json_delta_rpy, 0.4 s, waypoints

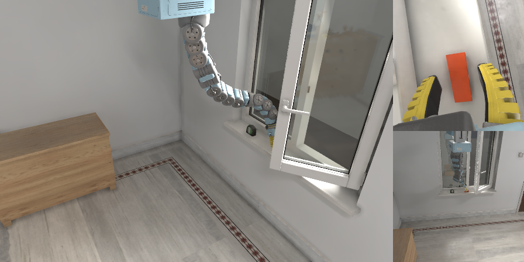R 572 -290 38, -2 -47 -88, -100 4 0, 58. Base. Camera -834 -1276 1104, 52 69 -50, 80 -60 1

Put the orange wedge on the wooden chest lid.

{"arm": {"position": {"x": 0.1, "y": -15.9, "z": -25.8}, "rotation": {"roll": 0.0, "pitch": -0.8, "yaw": 0.6}, "grip": 0.63}, "base": {"forward": 0.0, "left": -0.2, "turn_left": 0.0}}
